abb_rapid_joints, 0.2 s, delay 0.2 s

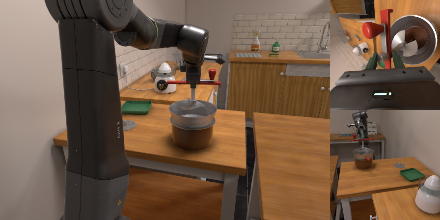R joints 3 18 77 16 43 67, 650 -49 1167, 68 16 -71, -69 -16 -70, 41. Torso joints 421. Base. Camera -181 -243 1398, 86 32 -38, 34 -94 -2
MoveAbsJ [2.7,18.2,76.8,16.3,42.6,66.6], vmax, fine, tool0;
g_MoveTo 40.9;
Set_torso [421.3];
Set_base [0.0,0.0,0.0];

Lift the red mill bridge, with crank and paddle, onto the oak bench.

MoveAbsJ [2.6,17.5,74.7,15.5,45.0,67.7], vmax, fine, tool0;
g_MoveTo 34.1;
